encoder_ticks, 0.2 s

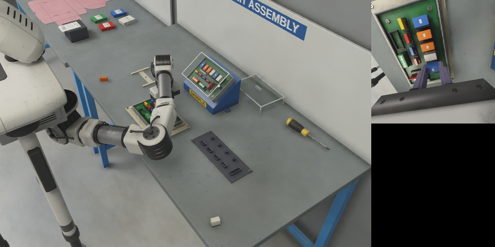R joints 62 98 -78 121 -77 96 -29, 642 -5 63, 0 1 -100, 100 -1 0, 27. Torso joints 553. Base. Camera 83 -1014 1044, 40 62 -68, 83 -55 -1
2758,3162,1161,3425,1176,3139,1718,27,553,0,0,2048

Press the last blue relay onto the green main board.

2759,3157,1152,3430,1167,3132,1720,0,553,0,0,2048
